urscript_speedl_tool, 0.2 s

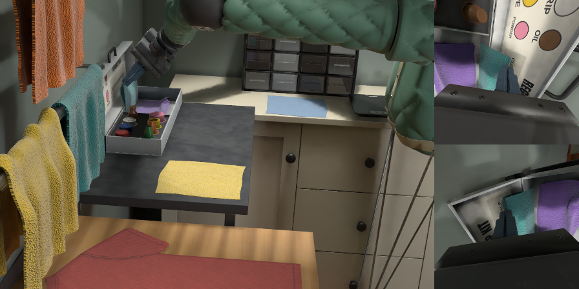R -224 584 2111, -69 72 5, 72 69 -5, 2. L -236 585 1970, -69 72 5, -72 -69 5, 2. Base. Camera 708, 2 37 93, 100 -4 0

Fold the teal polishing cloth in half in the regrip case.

speedl(in_tool([-0.001, 0.072, 0.010, -0.09, -0.01, 0.01]), a=5) # right
rq_move(248) # right
speedl(in_tool([-0.001, -0.071, 0.009, 0.08, 0.01, 0.01]), a=5) # left
rq_move(248) # left
set_base([0.000, 0.000, 0.00])
